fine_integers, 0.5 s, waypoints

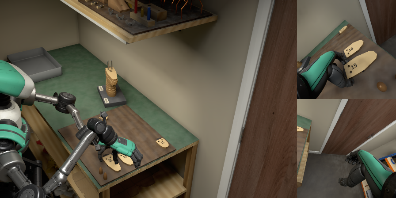R 524 -362 278, 1 0 -100, 98 -21 1, 61, tips 15 9 124, 21 85 126, 4 85 125, -12 86 122, -28 88 109. L 493 -54 26, 3 0 -100, -94 -34 -2, 57, tips 15 -9 125, 24 -81 125, 6 -81 126, -10 -40 66, -21 -39 59. Base. Camera 316 -1337 1248, 24 80 -56, 96 -26 3
52364,-36237,27760,24435,19655,165,6139,1511,853,12440,2094,8475,12577,411,8509,12536,-1239,8634,12168,-2754,8793,10909,49263,-5392,2551,-25589,17935,-305,5675,1486,-940,12457,2388,-8118,12548,626,-8112,12565,-997,-4025,6612,-2106,-3925,5915,0,0,0

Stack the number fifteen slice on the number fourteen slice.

52367,-36247,27754,24436,19657,166,6207,1468,781,12421,2091,8494,12577,410,8527,12538,-1242,8615,12167,-2755,8825,10941,49279,-5367,2361,-25585,17945,-318,3632,1506,-1511,12409,2347,-7490,12508,625,-7360,12567,-1006,-4026,6595,-2137,-3930,5867,3,-4,3
